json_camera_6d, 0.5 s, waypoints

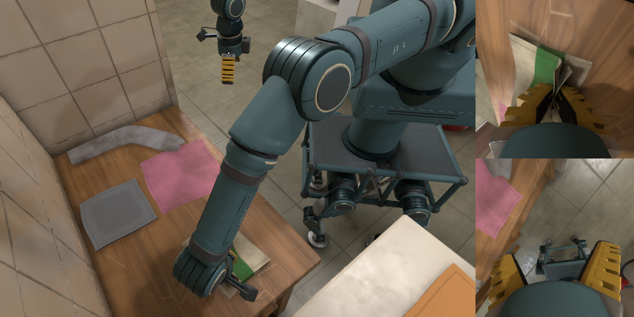R -19 -264 855, 3 65 76, 16 -75 64, 87. L -35 247 642, 14 34 93, -64 75 -17, 1. Camera 1231, -3 -65 -76
{"right": {"position": [-0.019, -0.264, 0.855], "rotation": [-0.987, -0.098, 0.125, 0.156, -0.751, 0.642], "gripper": 0.087}, "left": {"position": [-0.035, 0.247, 0.642], "rotation": [0.753, 0.573, -0.325, -0.643, 0.746, -0.174], "gripper": 0.001}}

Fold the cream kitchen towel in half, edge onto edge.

{"right": {"position": [-0.019, -0.264, 0.855], "rotation": [-0.987, -0.098, 0.125, 0.156, -0.751, 0.642], "gripper": 0.087}, "left": {"position": [-0.034, 0.247, 0.642], "rotation": [0.754, 0.570, -0.327, -0.640, 0.750, -0.167], "gripper": 0.027}}
